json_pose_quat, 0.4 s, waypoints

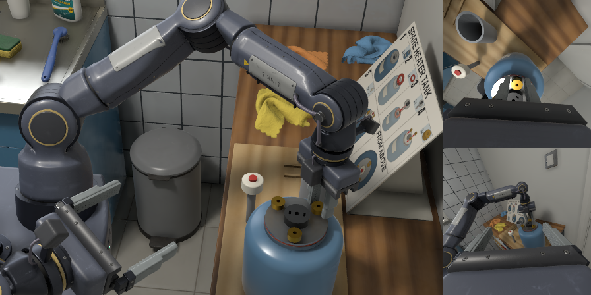R 299 -138 1173, 63 77 -14, 74 -64 -21, 110. L 567 104 981, 0 0 -100, 58 -81 0, 31. Base. Camera 448 -663 1773, -6 75 -66, 100 10 2
{"right": {"position": [0.299, -0.138, 1.173], "rotation": [0.343, -0.713, -0.248, -0.559], "gripper": 0.110}, "left": {"position": [0.567, 0.104, 0.981], "rotation": [0.002, -0.953, -0.304, 0.001], "gripper": 0.031}, "base": [0.000, 0.000, 0.000]}

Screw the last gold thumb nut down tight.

{"right": {"position": [0.299, -0.137, 1.173], "rotation": [0.343, -0.713, -0.248, -0.560]}, "left": {"position": [0.564, 0.105, 0.981], "rotation": [0.001, -0.780, -0.626, 0.002], "gripper": 0.026}}
